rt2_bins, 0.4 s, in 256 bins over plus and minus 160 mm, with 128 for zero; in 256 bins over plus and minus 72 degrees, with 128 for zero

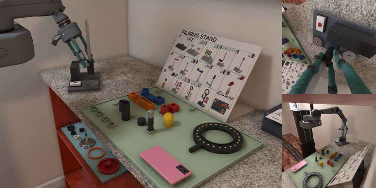R 477 336 982, 28 -41 -87, -48 72 -50, 38. Camera -2 -810 1386, 52 74 -43, 82 -57 -1

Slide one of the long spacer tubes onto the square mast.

0 129 128 128 128 128 128 153
